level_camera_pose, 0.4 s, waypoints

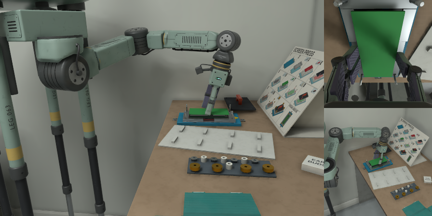R 162 289 932, -26 96 4, -15 0 -99, 66. Base. Camera 339, -1 29 96, 100 4 0
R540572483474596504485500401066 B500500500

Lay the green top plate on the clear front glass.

R540573483474597504485500401060
